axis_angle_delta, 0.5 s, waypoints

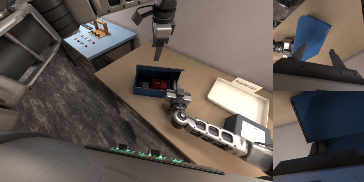R 463 -149 903, 100 -3 -6, 3 100 3, 2. L 494 -14 1060, 14 0 -99, 98 15 14, 78. Base. Head 9 55. Camera 111 11 1286, 57 9 -82, 16 -99 0

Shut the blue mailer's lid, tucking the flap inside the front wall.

right position: 0.0 0.0 -0.1; rotation: 0.29 0.81 -0.51 0.3; gripper: 0.0
left position: -2.9 -5.4 -4.7; rotation: 0.10 0.47 -0.88 9.3
base: 0.0 0.0 0.0
head: 0.0 -0.1
